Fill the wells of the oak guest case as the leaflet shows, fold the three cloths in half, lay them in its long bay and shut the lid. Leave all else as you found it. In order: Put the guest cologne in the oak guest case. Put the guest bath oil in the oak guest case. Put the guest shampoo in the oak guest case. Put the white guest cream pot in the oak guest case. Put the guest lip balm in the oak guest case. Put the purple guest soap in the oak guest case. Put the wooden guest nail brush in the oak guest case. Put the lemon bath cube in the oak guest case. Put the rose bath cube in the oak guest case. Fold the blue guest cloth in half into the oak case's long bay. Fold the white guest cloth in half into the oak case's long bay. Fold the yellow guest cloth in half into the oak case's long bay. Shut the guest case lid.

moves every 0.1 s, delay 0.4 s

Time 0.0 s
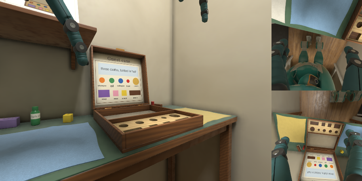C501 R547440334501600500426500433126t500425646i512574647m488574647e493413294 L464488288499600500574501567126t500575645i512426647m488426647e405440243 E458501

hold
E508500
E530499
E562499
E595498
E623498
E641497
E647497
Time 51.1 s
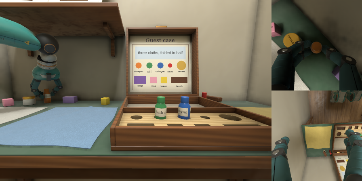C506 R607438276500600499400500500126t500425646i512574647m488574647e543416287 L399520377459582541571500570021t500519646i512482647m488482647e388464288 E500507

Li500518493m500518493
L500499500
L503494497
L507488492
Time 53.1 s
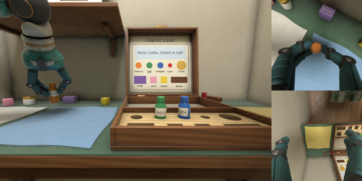C506 R607438276500600499400500500126t500425646i512574647m488574647e543416287 L436512340478582553592500539017t500517645i512483646m488483646e381456279 E500507

L530495483500515500500
L530495484500515500500
L531495484499515500500
L531496485499515500500e511495510
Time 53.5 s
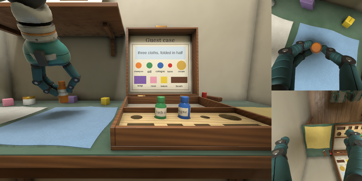C506 R607438276500600499400500500126t500425646i512574647m488574647e543416287 L448510333488582556598500520017t500517645i512483646m488483646e382455280 E500507

L531496486500515500500
L532497486500515499500
L532497486500515499500
L533498487500515500500
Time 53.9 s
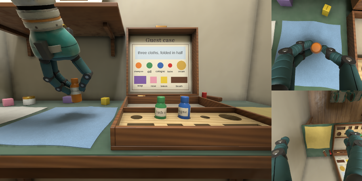C506 R607438276500600499400500500126t500425646i512574647m488574647e543416287 L462507326501582557600500497017t500517645i512483646m488483646e386455284 E500507

L535500486500514500500
L536501486500513500500e525500518
L536502486500512500500e528499518
L535503488500510500500e529499517
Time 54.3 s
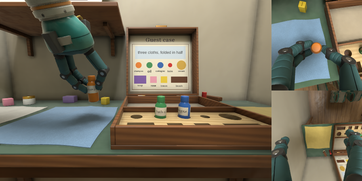C506 R607438276500600499400500500126t500425646i512574647m488574647e543415287 L476506319515582556597500475017t500517645i512483646m488483646e392454289 E500507

L531506492500508499500e525505515
L524509496499507499500e520507510
L517511499e515508508
L509514500500501500500
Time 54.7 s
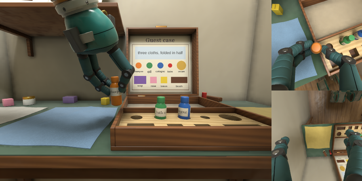C506 R607438276500600499400500500126t500425646i512574647m488574647e543416287 L492507313525582552590500457017t500517645i512483646m488483646e403454297 E500507

L505508501
hold
hold
hold
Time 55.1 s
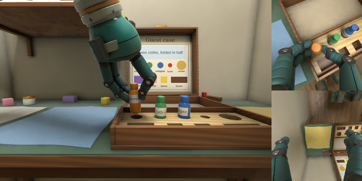C506 R607438276500600499400500500126t500425646i512574647m488574647e543416288 L502511311529582549586500450017t500517645i512483646m488483646e412456302 E500507

L499500500497500503500
L499501501495500505500
L500501501496500504500
hold
L500501500
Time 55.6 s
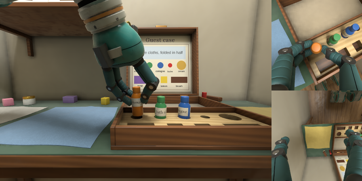C506 R607438276500600499400500500126t500425646i512574647m488574647e543416287 L502512312529582550586500450017t500517645i512483646m488483646e414458303 E500507

hold
hold
hold
hold
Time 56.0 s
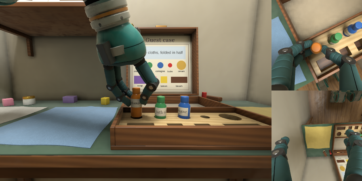C506 R607438276500600499400500500126t500425646i512574647m488574647e543416287 L502513312525586545586502450017t500517645i512483646m488483646e415457304 E500507

L500502500
L500503500
L500504500t500478490i500518492m500518492
L500503500
L500503500
L500503500
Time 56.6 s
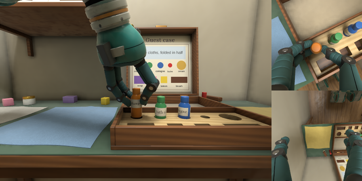C506 R607438276500600499400500500126t500425646i512574647m488574647e543416287 L502514312525586545586502450017t500517645i512483646m488483646e415458304 E500507

L500504500
L500504500
L500503500
L500503500
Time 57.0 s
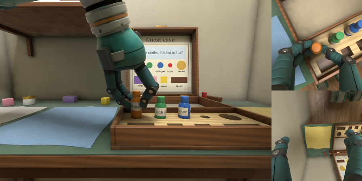C506 R607438276500600499400500500126t500425646i512574647m488574647e543416287 L502515312525586545586502450017t500517645i512483646m488484646e415458304 E500507

L500503500
L500504500
L500504500
hold
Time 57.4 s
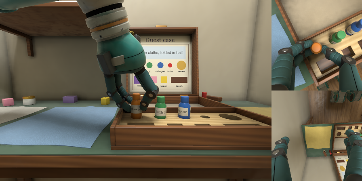C506 R607438276500600499400500500126t500425646i512574647m488574647e543416287 L502517312525586545586502450017t500517645i512483646m488484646e415460304 E500507

L500501500
L500500500
hold
hold
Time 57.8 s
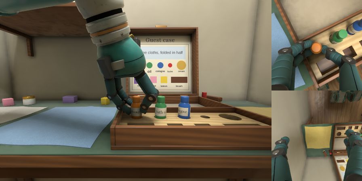C506 R607438276500600499400500500126t500425646i512574647m488574647e543416287 L502518312525585546586502450017t500517645i512483646m488484646e415461304 E500507

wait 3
Lt500486495i500511496m500511496
Lt500498499i500502499m500502499
Lt500501500i500499500m500499500
Lt500502500i500498500m500498500
Lt500503500i500497500m500497500
hold
Lt500502500i500498500m500498500
Li500498500m500498500
hold
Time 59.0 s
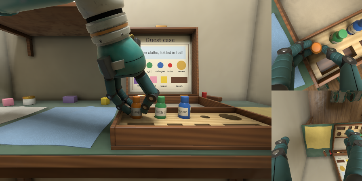C506 R607438276500600499400500500126t500425646i512574647m488574647e543416287 L502518312525586545586502450022t500520645i512481647m488481646e415461304 E500507

hold
L500497500
L500490499
L500481498m500499500
L500474498t500501500
L497474499500497500500
L490484503500492500500
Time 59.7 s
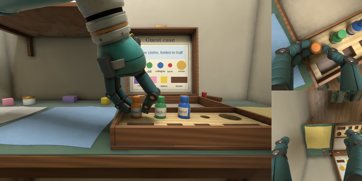C506 R607438276500600499400500500126t500425646i512574647m488574647e543416287 L502517312525586545586502450027t500522645i512478647m488479646e416460304 E500507

L487494504501490500500
L491499502501493500500
hold
hold
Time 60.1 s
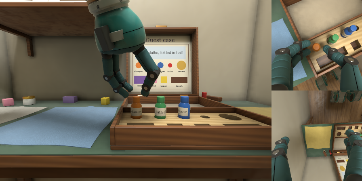C506 R607438276500600499400500500126t500425646i512574647m488574647e543416287 L501507311523585546588502453028t500523645i512478647m488478646e415454303 E500507

L485499506500495499500t500503500i500497500m500497500
L469499511500489499500t500511500i500489500m500489500
L461499512501487499500t500513500i500487500m500487500e469498484
L462499512501488499500i500489500m500489500e470495481
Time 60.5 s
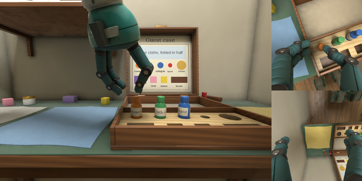C506 R607438276500600499400500500126t500425646i512574647m488574647e543416287 L498506312519585549592502460028t500523645i512478647m488478646e414453303 E500507

L463499513501488500500
L463500513500487500500
L463501514500487500500
L463503515500487500500
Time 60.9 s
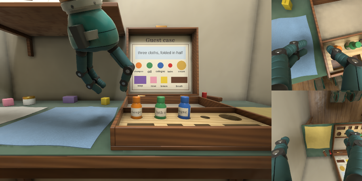C506 R607438276500600499400500500126t500425646i512574647m488574647e543416287 L483506317512584552597500477051t500535645i512467647m488467646e401452296 E500507

L464504516500488500500
L464505516500488500500
L464507516500487500500
L465508516500487500500e486501485
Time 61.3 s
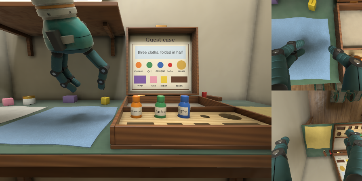C506 R607437276500600499400500500126t500425646i512574647m488574647e543415287 L466506324502584554600500496055t500536645i512464647m488464646e390453288 E500507

L466508517500488500500e488500486
L466509517500488500500e489501487
L465510518500488500500
L465509518500488500500
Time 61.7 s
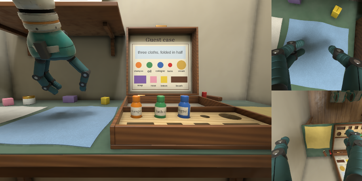C506 R607438276500600499400500500126t500425646i512574647m488574647e543415287 L452509330494584553599500512055t500536645i512464647m488464646e384454282 E500507

L466509518500488500500
L467508518500487500500
L467507519499487500500
L467507520499487500500
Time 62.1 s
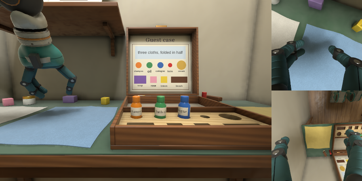C506 R607438276500600499400500500126t500425646i512574647m488574647e543416287 L437513337484585551595500530055t500536645i512464647m488464646e379455276 E500507

L468506520498487498500
L470505519497487497500
L471504520496486497500
L472504521496486497500e506502509
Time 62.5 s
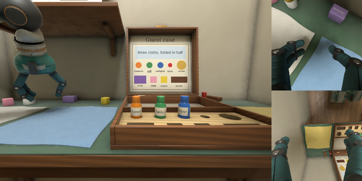C506 R607438276500600499400500500126t500425646i512574647m488574647e543415287 L422516346475585546588500548055t500536645i512464647m488464646e377457274 E500507

L471504521497486497500e507502510
L471504521497487497500e508503511
L471505521497489497500e509503512
L472504521497491497500e509505512
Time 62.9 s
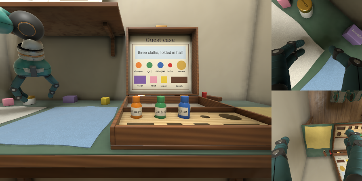C506 R607438276500600499400500500126t500425646i512574647m488574647e543415287 L409519354470588536576500565055t500536645i512464647m488464646e378459276 E500507

L474504518498494497500
L477505515498496497500
L482503513499497498500
L486502510500498499500
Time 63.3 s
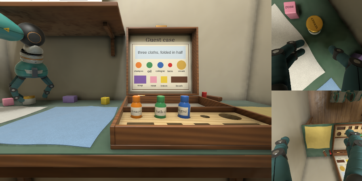C506 R607438276500600499400500500126t500425646i512574647m488574647e543416287 L396521363468591525563500578055t500536645i512464647m488464646e382460280 E500507

L492501506
L497501502500500500500
L500500500
hold
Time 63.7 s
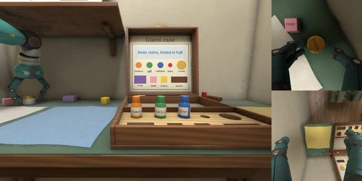C506 R607438276500600499400500500126t500425646i512574647m488574647e543415287 L387522370470593521558500581055t500536645i512464647m488464646e385462285 E500507

Lt500496500i500504500m500504500
Lt500495500i500505500m500505500
L501500500i500505500
Lt500495500i500505500m500505500
Lt500495500i500505500m500505500
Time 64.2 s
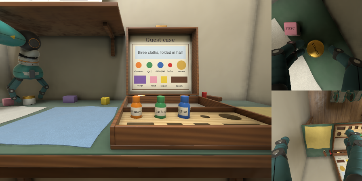C506 R607438276500600499400500500126t500425646i512574647m488574647e543415287 L385523370471593521558500582055t500536645i512464647m488464646e386463286 E500507

Li500505500m500505500
Lt500495500i500505500m500505500
Lt500495500i500505500m500505500
Li500505500m500505500
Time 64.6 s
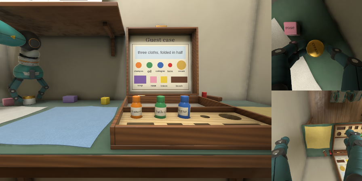C506 R607438276500600499400500500126t500425646i512574647m488574647e543415287 L385523370470593521558500582044t500531645i512470647m488470646e386463286 E500507

Lt500498499i500502499m500502499
Lt500492497i500506498m500505498
Lt500486495i500510496m500509497
Lt500485495i500511497m500511497
Li500511497
Li500511497
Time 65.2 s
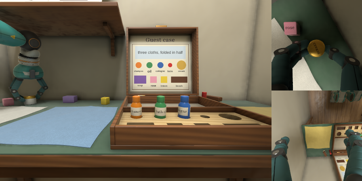C506 R607438276500600499400500500126t500425646i512574647m488574647e543415287 L386522370470593521558500582034t500526646i512475647m488475647e386463286 E500507

R501500499499501500500t500504500i500496500m500496500
R505502493497504499500t500512500i500488500m500488500
R510503487493508498500
R513503482490511498500t500510499i500490499m500490499
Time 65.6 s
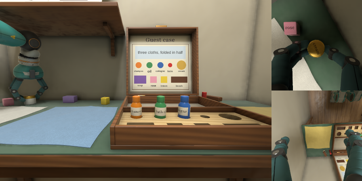C506 R607438276500600499400500500126t500425646i512574647m488574647e543415287 L386523370470593521558500582031t500524645i512476646m488476646e386463286 E500507

R514503479489512497500t500507499i500490499m500490499
R513502477488513497500t500506500i500489500m500489500
R510500477487514497500t500506500i500488500m500488500
R508498478487514496500t500506500i500487500m500487500
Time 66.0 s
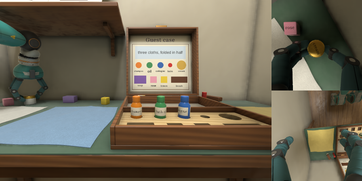C506 R611438271502599490401503511107t500437646i512561647m488561647e547417290 L386523370471593521558500582031t500524645i512476646m488476646e386463286 E500507

R506497479488513496500t500507500i500488500m500488500
R503495479488513496500t500508500i500488500m500488500
R501494480487514496500t500509500i500488500m500488500
R499492482487513496500t500509500i500488500m500488500
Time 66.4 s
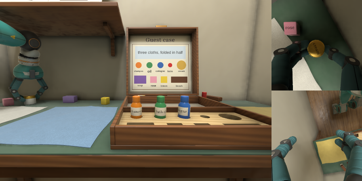C506 R615439261503596474404510527088t500444646i512549647m488549647e552421293 L386523370471593521558500582031t500524645i512476646m488476646e386463286 E500507

R497491483487513496500t500509500i500489500m500489500e509509506
R495490484488513496500t500509500i500495500m500495500
R493490486488513496500t500512500i500496500m500496500
R491489489488513496500t500512500
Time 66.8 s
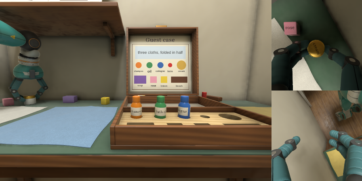C506 R616436252501590456412523543065t500453646i512535647m488535647e557426297 L386523370471593521558500582031t500524645i512476646m488476646e386463286 E500507

R490488491488513495500t500502500i500497500m500497500
R488488492487514495500t500510498i500490498m500490498
R487488494488514495500t500502500i500499500m500499500
R486488497488513495500t500512497i500494498m500494498
